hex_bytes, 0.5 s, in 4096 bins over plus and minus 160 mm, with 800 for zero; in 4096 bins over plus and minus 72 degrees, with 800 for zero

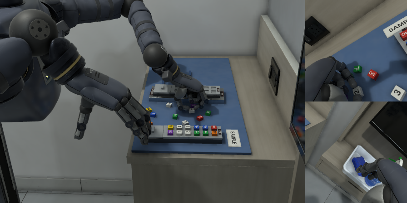R -86 383 611, 0 100 0, 100 0 0, 96, tips 15 -12 123, 21 106 124, 4 106 125, -13 107 122, -28 104 102. L 107 623 1113, 3 100 0, -99 3 -13, 4, tips 18 -32 106, 18 -60 108, 7 -43 71, -10 -40 63, -21 -39 57. Base. Camera 643, -1 47 89, 100 3 0

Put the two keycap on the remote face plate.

8008008008008008000008008008008008008008008008008008008008008008006CC7BA6967FA816BF7FFF8017EB7F98028128018017FF7C78028027CB7FC8037E3800800800
